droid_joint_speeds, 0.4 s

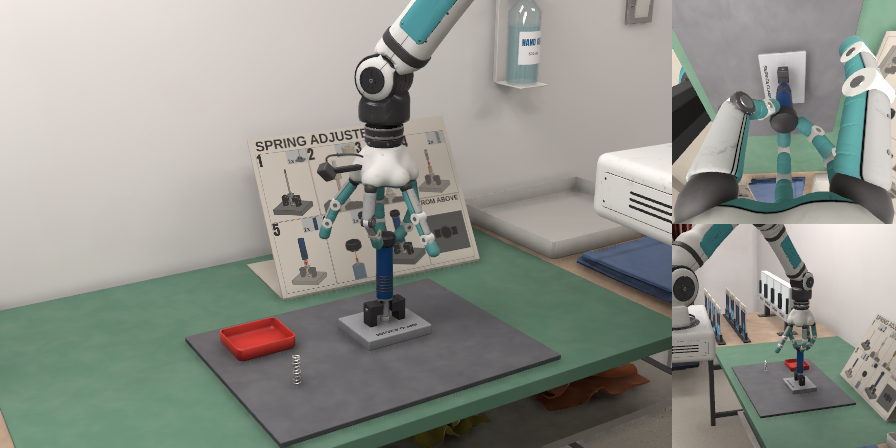R joints -34 43 98 0 39 88, 523 314 936, 0 0 -100, 59 -81 0, 30, tips 0 -22 146, 90 -29 144, 13 18 146, -14 19 146, -97 -32 142. Torso joints 779. Camera -652 934 1417, 86 -39 -33, -42 -91 -2

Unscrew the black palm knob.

[0.00, 0.00, 0.00, 0.00, 0.00, -1.99, 0.91, 0.000, 0.000, 0.000, 0.000, 0.000, 0.000, 0.000, 0.000, 0.000, 0.000, 0.000, 0.000, 0.000, 0.000, 0.000, 0.000]
